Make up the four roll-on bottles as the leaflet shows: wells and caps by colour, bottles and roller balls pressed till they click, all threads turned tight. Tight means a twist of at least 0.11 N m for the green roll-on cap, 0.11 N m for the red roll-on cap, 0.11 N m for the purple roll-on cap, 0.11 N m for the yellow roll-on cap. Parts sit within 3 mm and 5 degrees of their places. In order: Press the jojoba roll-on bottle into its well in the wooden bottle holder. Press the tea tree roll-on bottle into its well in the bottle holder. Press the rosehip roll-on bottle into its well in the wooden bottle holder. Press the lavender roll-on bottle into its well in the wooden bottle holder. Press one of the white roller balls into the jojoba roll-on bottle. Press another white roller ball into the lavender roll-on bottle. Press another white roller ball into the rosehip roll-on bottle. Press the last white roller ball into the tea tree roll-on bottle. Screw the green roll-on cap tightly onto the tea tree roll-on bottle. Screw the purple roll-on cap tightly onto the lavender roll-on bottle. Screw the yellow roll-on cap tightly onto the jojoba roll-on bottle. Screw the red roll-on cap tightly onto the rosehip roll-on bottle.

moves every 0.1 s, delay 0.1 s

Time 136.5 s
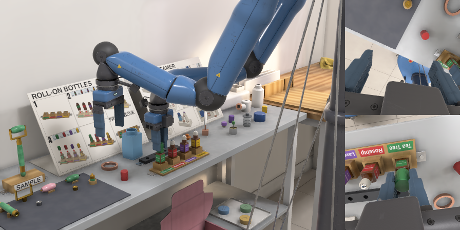C517 R484646619500600500420500440023e560579641 L447617585500600500545500589094e521584566

R500500500500555500500
R500500500500555500500
R500500500500556500500
R500500500500555500500
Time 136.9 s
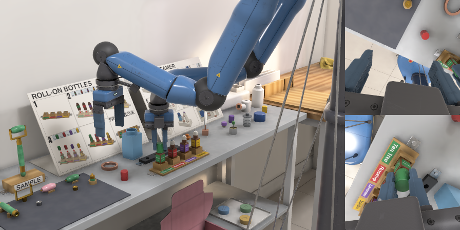C517 R484646619500600500402500520023e560579641 L447617585500600500545500589094e521584566

R500500500500555500500
R500500500500555500500
R500500500500556500500
R500500500500556500500
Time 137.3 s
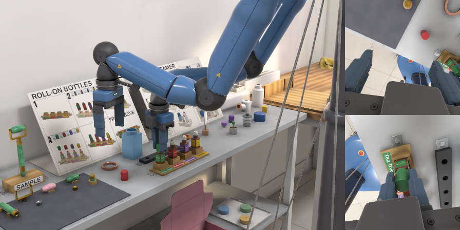C517 R484646619500600500449500586023e560579641 L447617585500600500545500589094e521584566

R500500500500555500500
R500500500500555500500
R500500500500556500500
R500500500500556500500
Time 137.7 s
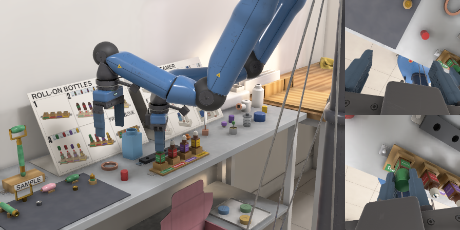C517 R484647619500600500529500596023e560579641 L447617585500600500545500589094e521584566

R500500501500555500500
R500500501500555500500
R500501501500556500500
R500501500500556500500
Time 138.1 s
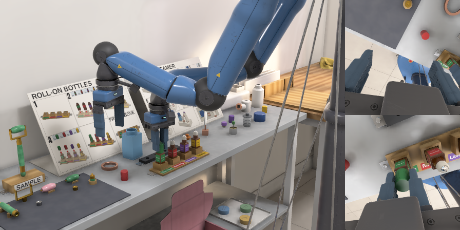C517 R484647619500600500591500542023e560579641 L447617585500600500545500589094e521584566

R500501500500555500500
R500501501500555500500
R500501501500556500500
R500501501500552500500
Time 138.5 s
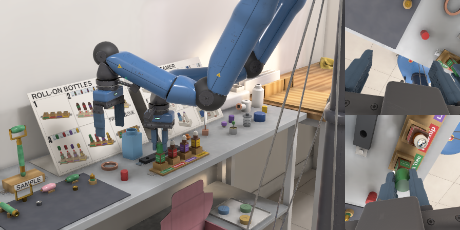C517 R484647619500600500592500461023e560579641 L447617585500600500545500589094e521584566

R500501500500545500500
R500501500500535500500
R500501501500524500500
R500501501500513500500
